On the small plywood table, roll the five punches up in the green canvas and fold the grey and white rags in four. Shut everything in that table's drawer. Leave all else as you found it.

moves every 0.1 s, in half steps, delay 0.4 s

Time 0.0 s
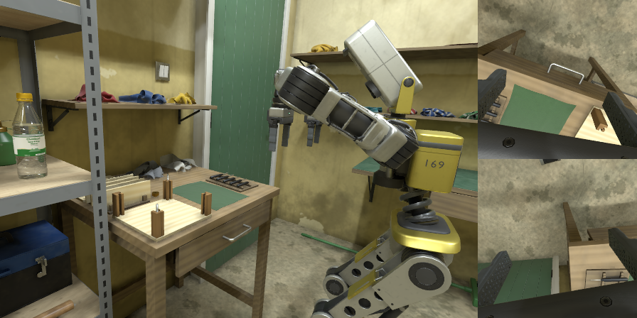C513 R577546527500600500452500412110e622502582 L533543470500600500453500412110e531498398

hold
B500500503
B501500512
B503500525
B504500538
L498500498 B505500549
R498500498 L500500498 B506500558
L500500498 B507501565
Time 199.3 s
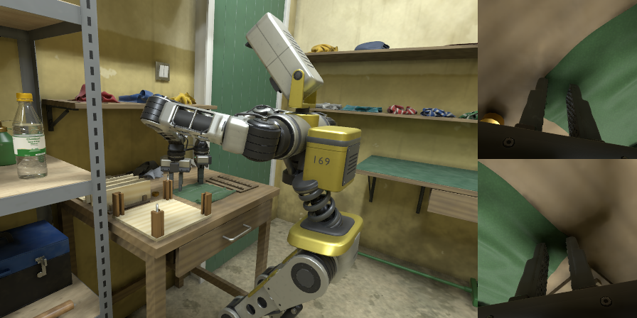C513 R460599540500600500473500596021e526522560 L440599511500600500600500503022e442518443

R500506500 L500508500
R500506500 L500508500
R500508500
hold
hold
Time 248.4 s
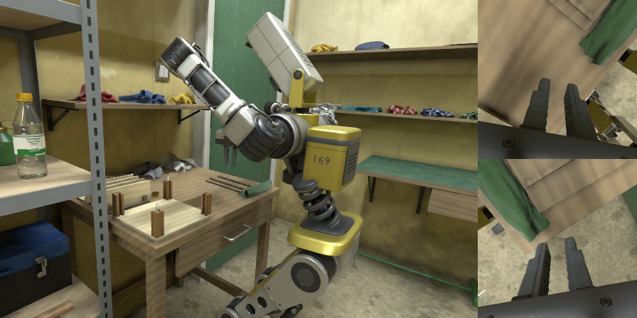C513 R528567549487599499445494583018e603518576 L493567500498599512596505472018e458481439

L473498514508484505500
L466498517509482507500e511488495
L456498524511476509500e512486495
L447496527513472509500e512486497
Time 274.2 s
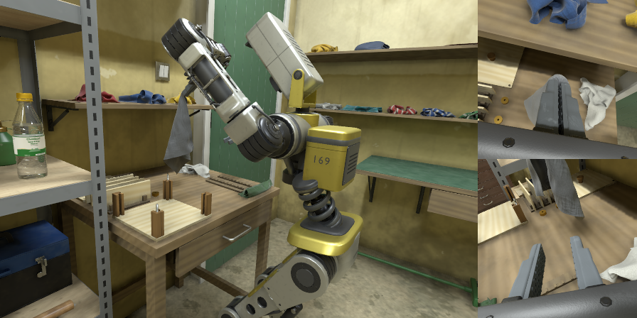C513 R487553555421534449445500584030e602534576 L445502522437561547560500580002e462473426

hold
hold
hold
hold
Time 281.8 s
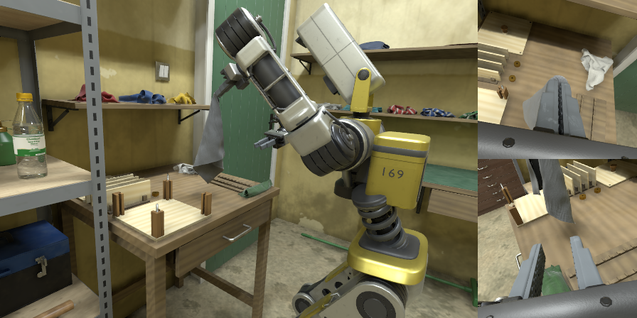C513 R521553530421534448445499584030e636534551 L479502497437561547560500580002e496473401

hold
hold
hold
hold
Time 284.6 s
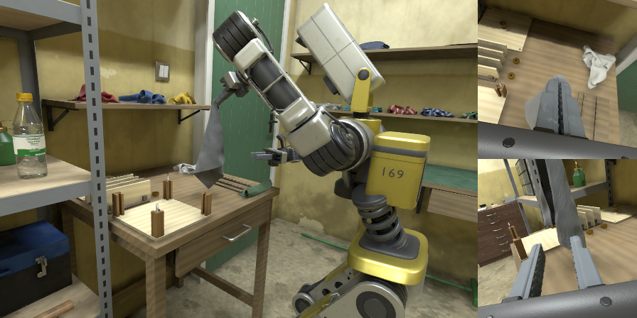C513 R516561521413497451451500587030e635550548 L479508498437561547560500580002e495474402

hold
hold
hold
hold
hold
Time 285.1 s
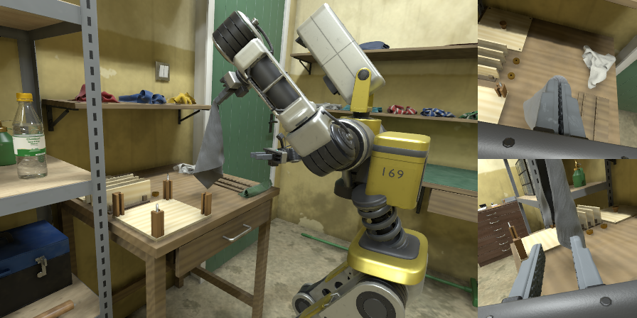C513 R516561521413497451451500587030e635550548 L479508498437561547560500580002e495474402

hold
R491500489500500500510
R480500478
R469500467
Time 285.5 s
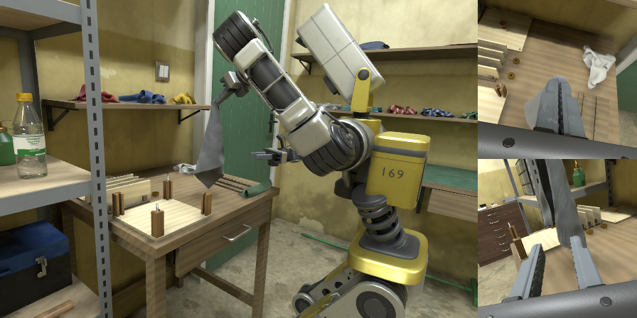C513 R516561521413497451451500587030e635550548 L479508498437561547560500580002e495474402

R460500458
R456500454
R458500456
R465500465
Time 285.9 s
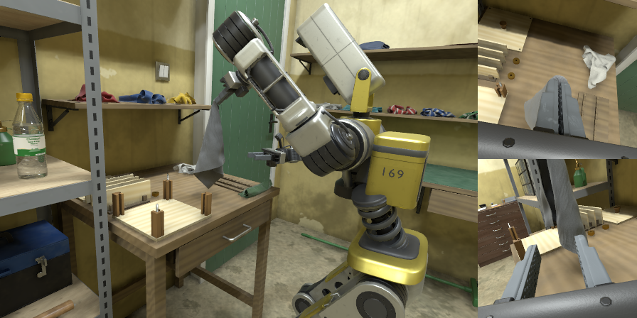C513 R512561517413497451451500587040e631553548 L479508498437561547560500580002e495474402

R474500474
hold
R496500498
R500500500
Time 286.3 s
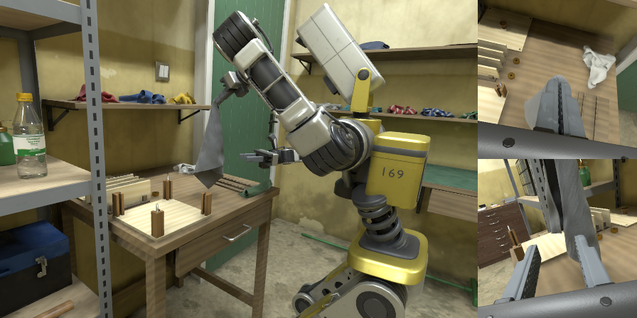C513 R503561507413497451451500587040e622557549 L479508498437561547560500580002e495474402

hold
hold
R498500498
R492500495
R487502491
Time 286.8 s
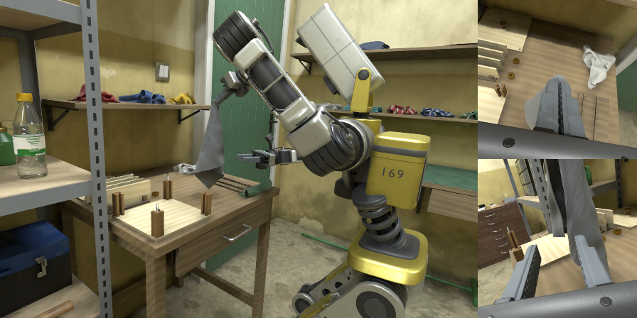C513 R502561506413497451451500587040e620558549 L479508498437561547560500580002e495474402

R483504488
R481502486
R478502482
R474502482
R473502484
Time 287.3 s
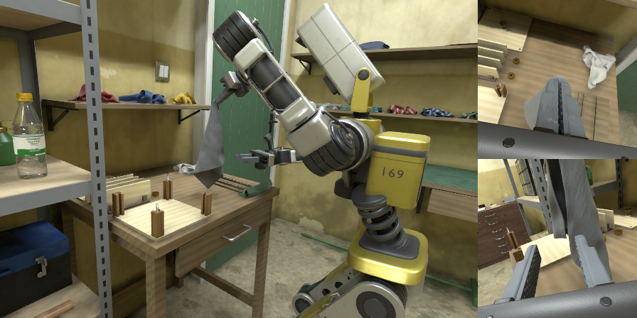C513 R500561504413497451451500587040e617559549 L479508498437561547560500580002e495474402

R473500484
R473500484
R477500486
R481500490
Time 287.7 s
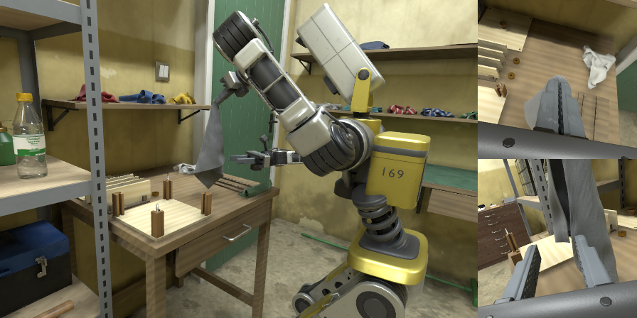C513 R495562501413497451451500587040e611560548 L479508498437561547560500580002e495474402

R487500493
R490500495
hold
hold
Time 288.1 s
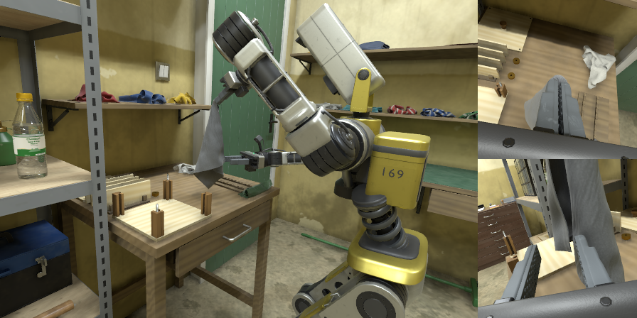C513 R489562497413497451451500587040e605561547 L479508498437561547560500580002e495474402

R500500500
hold
hold
hold
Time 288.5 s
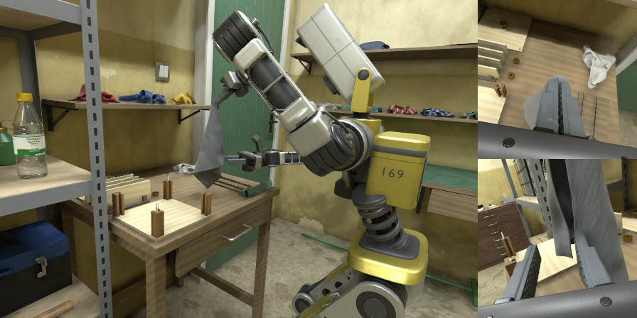C513 R487562496413497451451500587040e603561547 L479508498437561547560500580002e495474402

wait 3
R494500497
R491500493
R489498493
R489498493
hold
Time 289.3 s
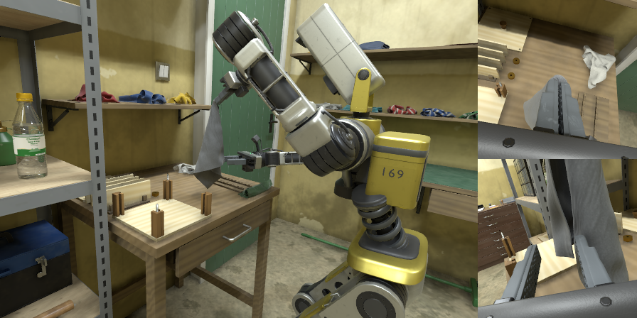C513 R487562496413497451451500587040e603561547 L479508498437561547560500580002e495474402

hold
hold
hold
R498500500
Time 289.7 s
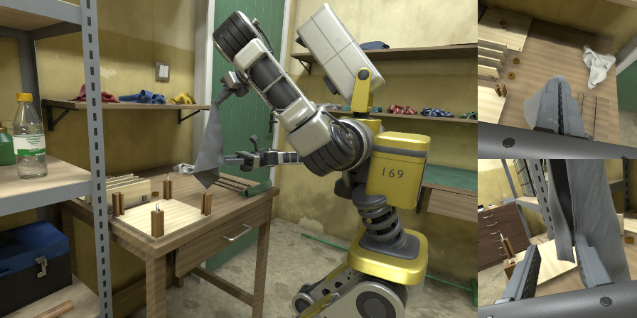C513 R485561495413497451451500587040e600561547 L479508498437561547560500580002e495474402

hold
R500500500
hold
R500500500500500500460
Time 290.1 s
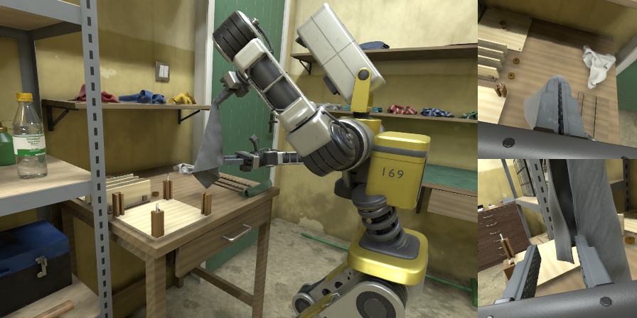C513 R485561495413497451451500587040e600561547 L479508498437561547560500580002e495474402

hold
hold
hold
hold
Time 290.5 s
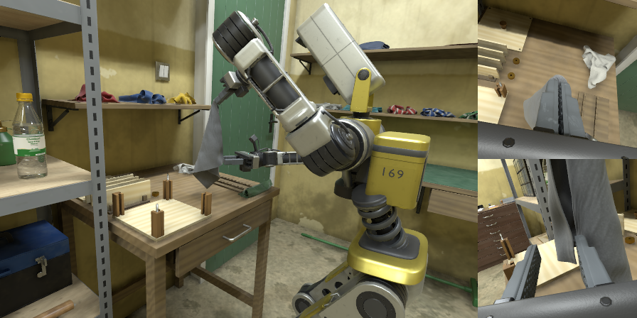C513 R485561495413497451451500587037e600561547 L479508498437561547560500580002e495474402

hold
hold
hold
hold
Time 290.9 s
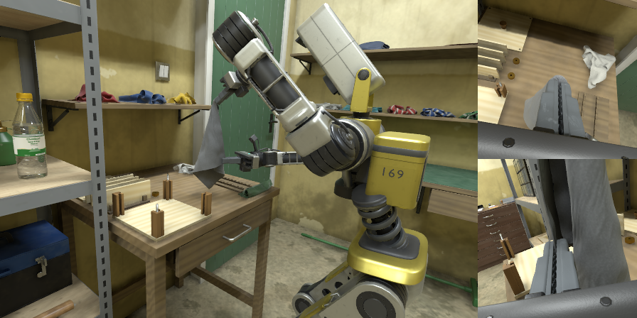C513 R485561495413497451451500587002e600561547 L479508498437561547560500580002e495474402

hold
hold
hold
hold
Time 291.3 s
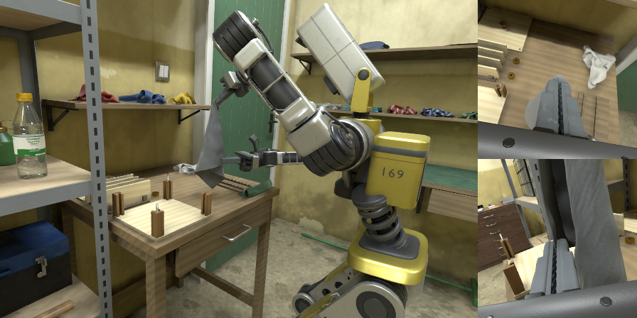C513 R485561495413497451451500587002e600561547 L479508498437561547560500580002e495474402

hold
hold
hold
hold
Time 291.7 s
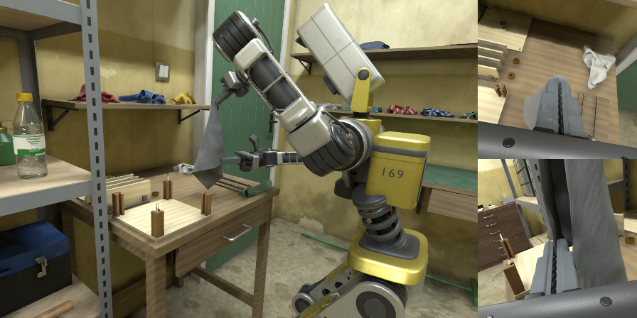C513 R485561495413497451451500587002e600561547 L479508498437561547560500580002e495474402

hold
hold
hold
hold
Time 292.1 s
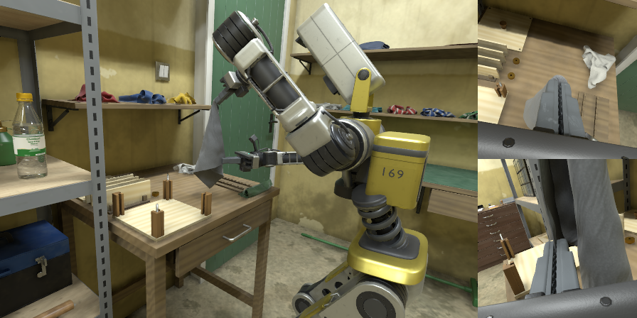C513 R485561495413497451451500587002e600561547 L479508498437561547560500580002e495474402

hold
hold
hold
hold
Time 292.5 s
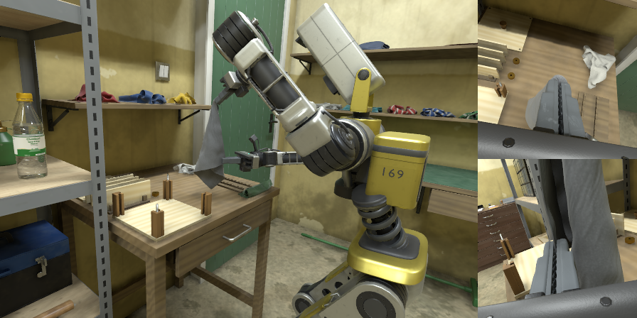C513 R485561495413497451451500587002e600561547 L479508498437561547560500580002e495474402

hold
hold
hold
hold
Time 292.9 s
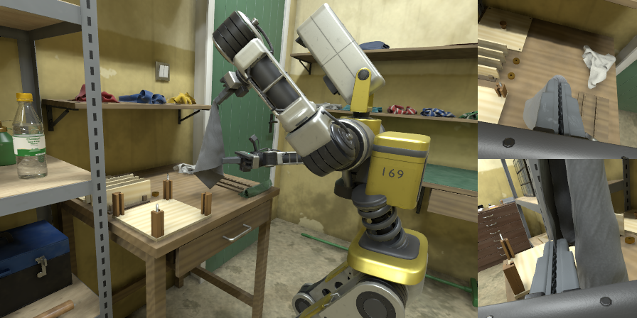C513 R485561495413497451451500587002e600561547 L479508498437561547560500580002e495474402

hold
hold
hold
hold
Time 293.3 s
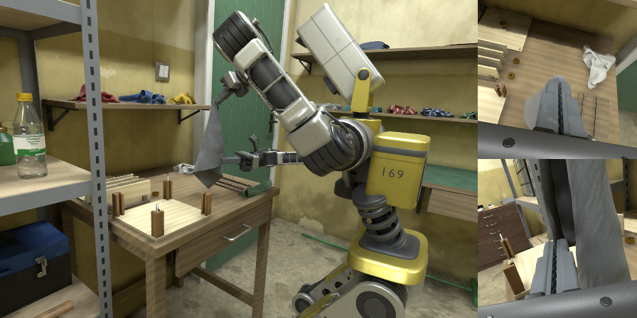C513 R485561495413497451451500587002e600561547 L479508498437561547560500580002e495474402

hold
hold
hold
hold
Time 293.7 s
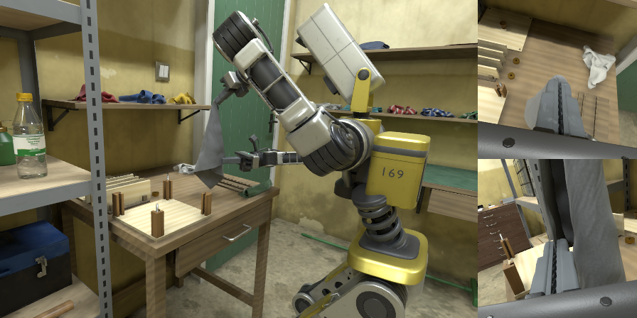C513 R485561495413497451451500587002e600561547 L479508498437561547560500580002e495474402

hold
hold
hold
hold
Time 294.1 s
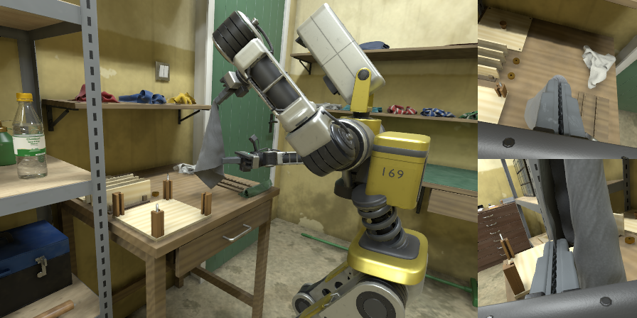C513 R485561495413497451451500587002e600561547 L479508498437561547560500580002e495474402

hold
hold
hold
hold
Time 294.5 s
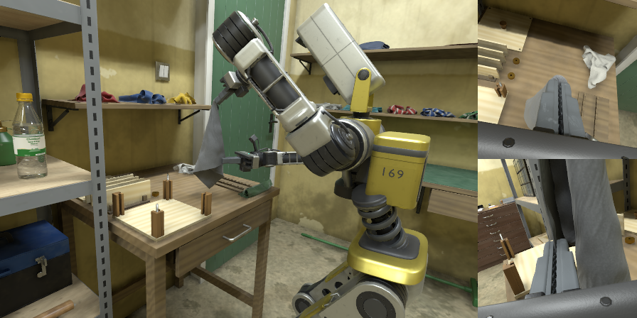C513 R485561495413497451451500587002e600561547 L479508498437561547560500580002e495474402

hold
hold
hold
hold
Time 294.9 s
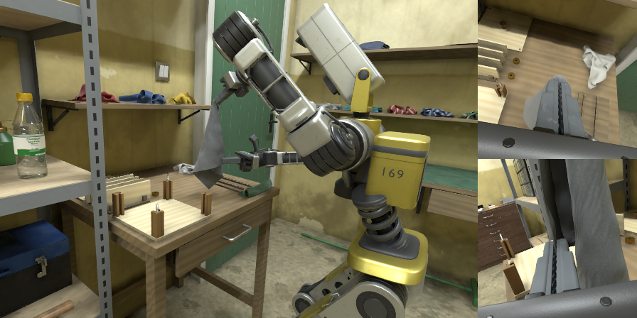C513 R485561495413497451451500587002e600561547 L479508498437561547560500580002e495474402

hold
hold
hold
R502498500500500498500 L500500502500498498500
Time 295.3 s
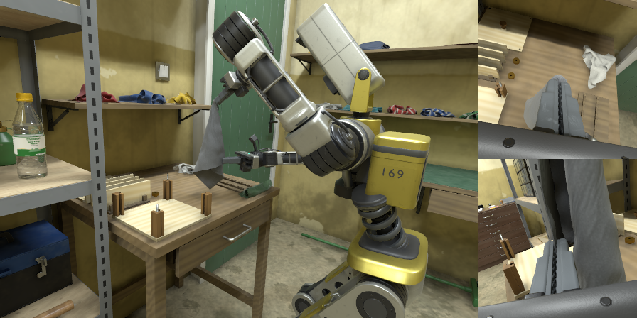C513 R485561495413497451451500587002e600561547 L479508498437561547560500580002e495474402

R504496500498500496500 L498502504502496496500
R504492498497500492500 L496502504505494492500
R506488499497500490500 L495500506505492490500
R508486497495500486500 L493500505507488489500
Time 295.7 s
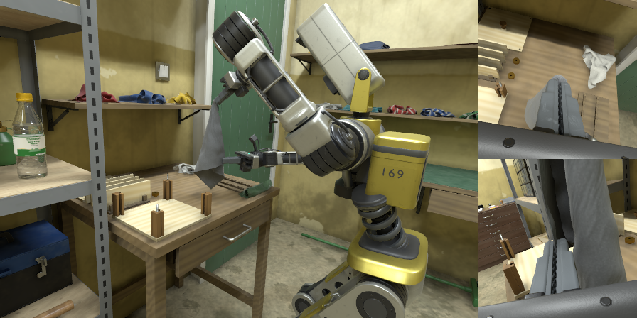C513 R485561495413497451451501587002e600561547 L478508498437562547559499581002e495474402

R510484499493500483500 L493502507509488487500
R508484499493500483500 L493502509509488485500
R508484497493500483500 L491500509509486485500
R510484497494500481500 L493502509509486485500
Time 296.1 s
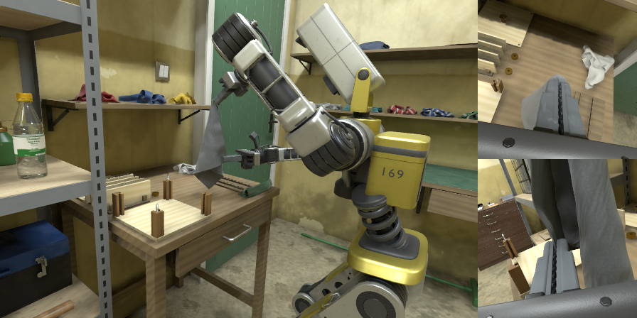C513 R487558495413504451451508587002e600553550 L477509499438564545552491585002e494475404

R510482497494500481500 L493502507509488485500
R510482497493500483500 L491500507509488485500
R510484499493500483500 L493500509509488485500
R510484499494500481500 L493500509509488485500
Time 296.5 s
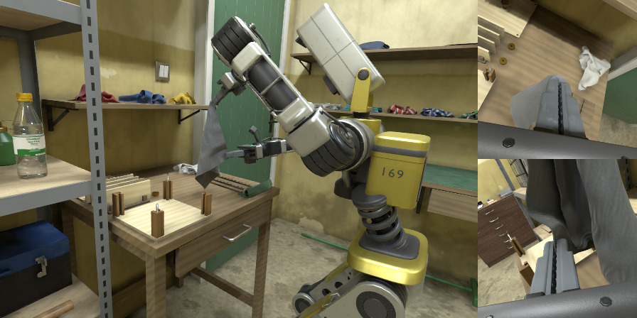C513 R488555494414511451453517587002e600540553 L476509501441568544544481588002e494476406

R510484497496500482500 L493500509509486485500
R511484495495500484500 L493502507509486485500
R510482497493500483500 L493502509509488485500
R510482497494500481500 L491500509511488485500
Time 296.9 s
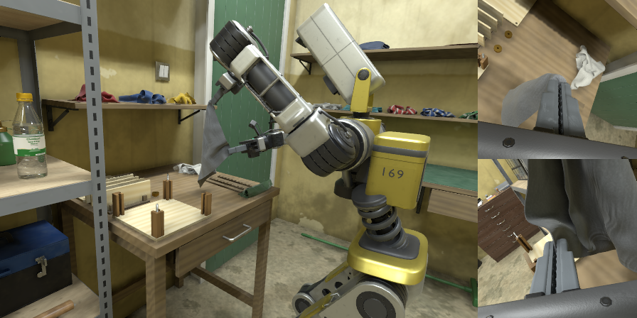C513 R491552494416520450456527586002e599526554 L474509503445571544533470590002e493477408

R510484497494500481500 L493500509509486485500
R510484497493502483500 L493502507509486485500
R512482497493502483500 L493502509509488485500
R512482497493500483500 L491500509509488485500
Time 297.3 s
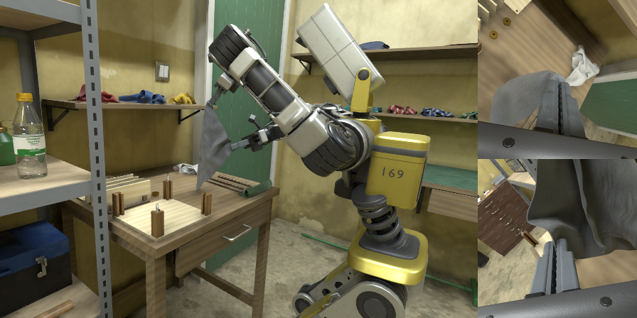C513 R493548493419529449460536584002e599512552 L472509505449574544520460590002e492479409

R510482497494500481500e499430468 L493500509509488485500
R510484499494500481500e497432464 L493502509509488485500
R510482499495500484500 L493502509509486485500
R510484499495502484500 L493502509509486485500
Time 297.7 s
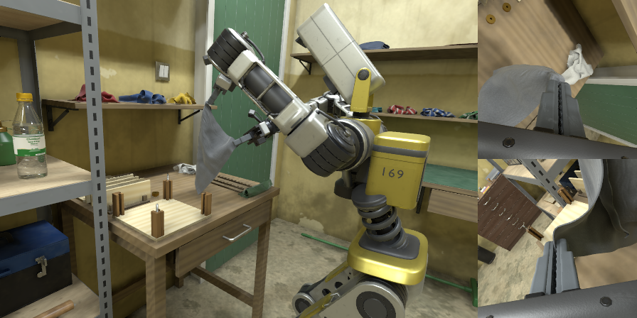C513 R495544492422536448466545583002e600499548 L471509506454577544506453588002e491480411

R510484499494504481500 L495504512507486487500
R510486501494504481500 L495508512505484486500
R508488503493506483500 L495512514503482486500
R508490503493508483500 L497512516503482486500
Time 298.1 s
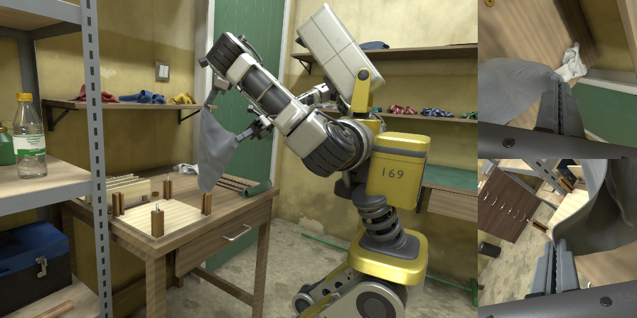C513 R498540492427544447473552581002e600485541 L469510508458579545492447584002e490482413

R508490503494508481500e499468468 L497512516503484486500
R508490503496506482500e501472472 L497514514503484488500
R508490503496506482500e502480480 L495514514503482488500
R508490503494508481500e503486484 L497514516501482486500
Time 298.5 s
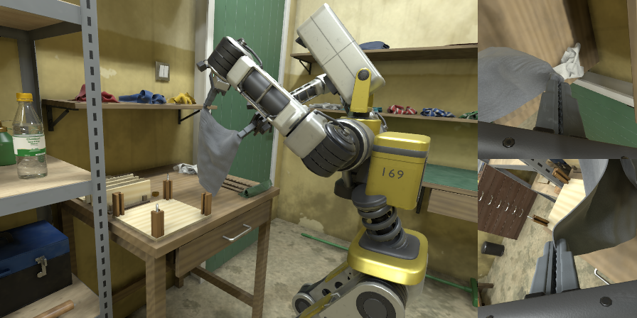C513 R500537493432552448486560579002e600476533 L468512512461582543474446580002e491483418

R508490503494508481500e503490488 L497514516501482486500
R508490503494506481500e503490488 L497514516503482486500
R508488501494506481500e503490488 L497512514503482488500
R510488501494508481500e503490488 L497512514503482488500
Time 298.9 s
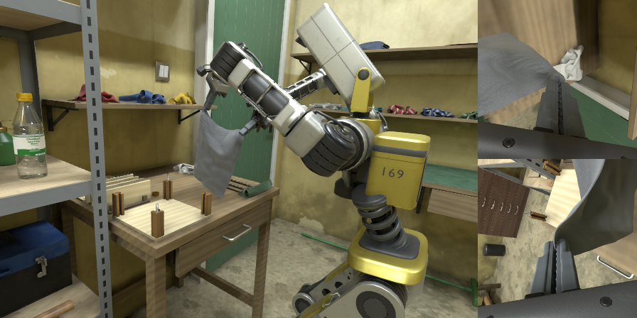C513 R501535493436558449497564577002e601472528 L467515515464584540460448575002e492485423

R510488503493508483500e503492488 L497514516503484486500
R508488503493508483500e501492490 L497514516503484486500
R508490503494506481500e497494490 L497514516501482486500
R508488503494506481500e497492490 L497512514501482486500
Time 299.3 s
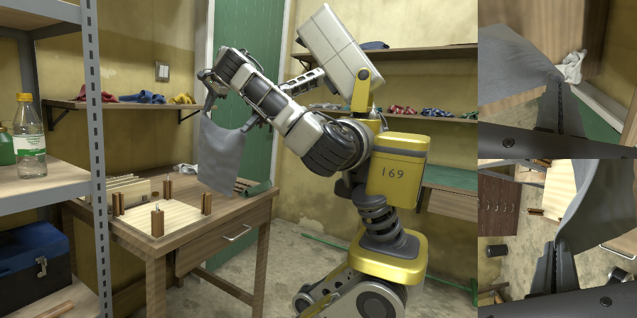C513 R503533494442564450510567574002e601469526 L467518518467587537446451568002e494488428

R510490501494508481500e497494492 L499512516503482488500
R510488501496508482500e498496496 L499512516503482488500
R508488501494506481500e498500498 L497514516503482486500
R508488503493506483500e496502502 L497514516503484486500
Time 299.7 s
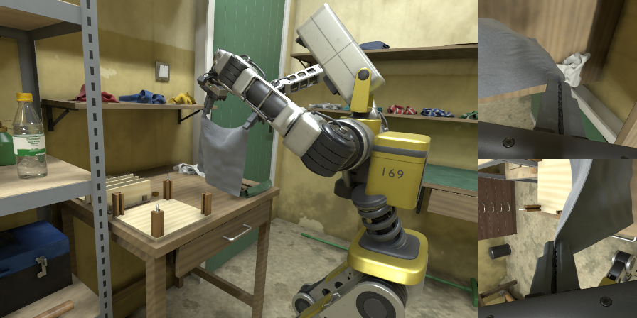C513 R505531494449569449522568570002e601468523 L466521521472590534433456559002e497491434

R508490503493506483500e498504504 L497514516501484488500
R508488501495506484500e498502504 L499510514501484490500
R508492501495506486500e498502502 L499508512503488490500
R506494501497504490500e500502504 L497506508503490492500
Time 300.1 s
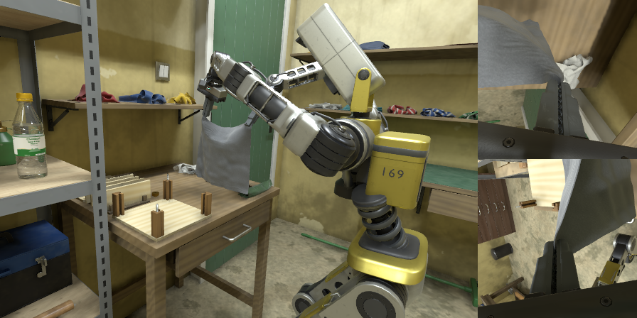C513 R507528495456574449535567566002e601468523 L465524525476591533422462549002e500495441

R504496500499502494500 L500506504e550526547
L502504502500496498500e543520538
Le519508516
hold
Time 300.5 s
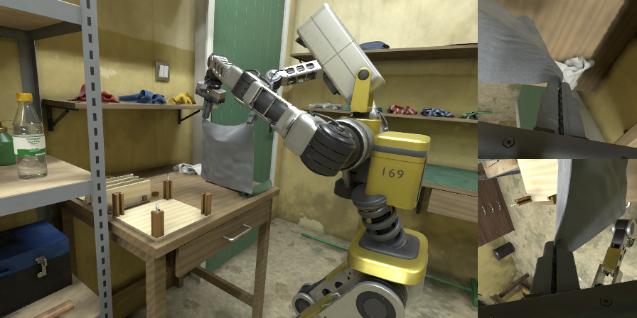C513 R509526495462576448545564562002e600468524 L465526527480593532414468540002e506499449

hold
hold
L500498500
hold
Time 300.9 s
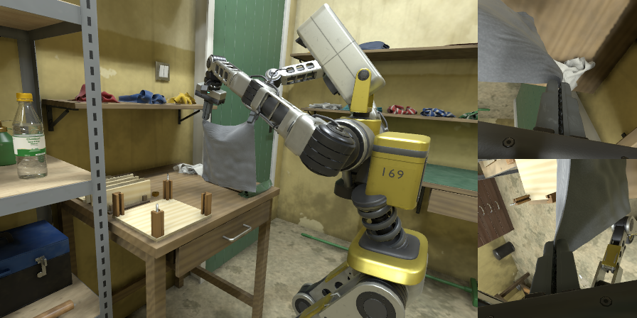C513 R509526495462577448545564562002e600468524 L465526527480593532414468539002e512502453

hold
hold
hold
hold
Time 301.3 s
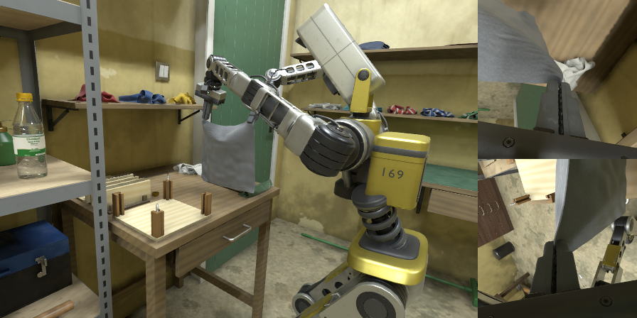C513 R509526495462577448545564562002e600468524 L465526527480593532414468539002e512502453

hold
hold
hold
hold
